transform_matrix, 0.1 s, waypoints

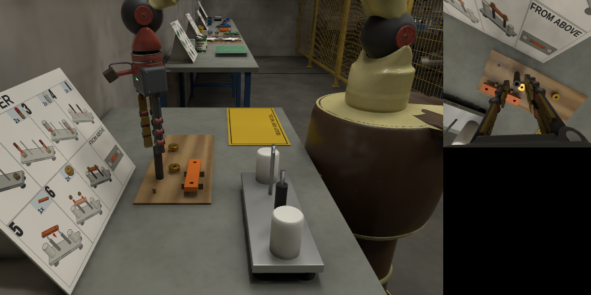R 635 -33 105, -2 0 -100, 16 -99 0, 37. Camera 731 699 410, -30 -86 -41, -94 33 0
matrix: 0.987 0.161 -0.023 0.635 0.161 -0.987 0.001 -0.033 -0.022 -0.005 -1.000 0.105; gripper: 0.037

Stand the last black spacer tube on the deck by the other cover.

matrix: 0.987 0.158 -0.019 0.635 0.158 -0.987 0.002 -0.033 -0.018 -0.005 -1.000 0.085; gripper: 0.030
